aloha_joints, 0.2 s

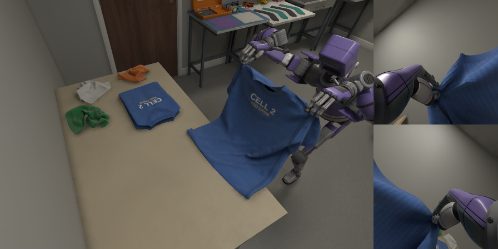R joints 150 54 -67 114 -130 79 -123, 604 -190 1152, 67 1 -74, 74 0 67, 0, tips 16 47 121, 19 58 126, 3 54 124, -13 50 122. L joints 147 53 -64 114 49 -81 56, 603 193 1153, 68 1 -74, -74 0 -68, 0, tips 16 -47 121, 24 -58 126, 4 -54 124, -13 -49 121. Torso joints 220. Base. Camera 1303 479 1697, -34 -59 -73, -88 48 2
[2.569, 0.930, -1.114, 1.993, 0.851, -1.411, 0.978, 0.00, 0.016, -0.047, 0.121, 0.024, -0.058, 0.126, 0.004, -0.054, 0.124, -0.013, -0.049, 0.121, 2.613, 0.939, -1.173, 1.985, -2.265, 1.373, -2.147, 0.00, 0.016, 0.047, 0.121, 0.019, 0.058, 0.126, 0.003, 0.054, 0.124, -0.013, 0.050, 0.122, 0.220, 0.000, 0.000, 0.000]

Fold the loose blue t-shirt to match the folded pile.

[2.535, 0.956, -1.114, 2.052, 0.877, -1.444, 1.004, 0.00, 0.020, -0.075, 0.104, 0.019, -0.033, 0.114, 0.005, -0.045, 0.120, -0.013, -0.049, 0.121, 2.584, 0.972, -1.177, 2.049, -2.243, 1.400, -2.119, 0.00, 0.020, 0.075, 0.104, 0.020, 0.034, 0.115, 0.005, 0.045, 0.119, -0.012, 0.050, 0.122, 0.220, 0.000, 0.000, 0.000]
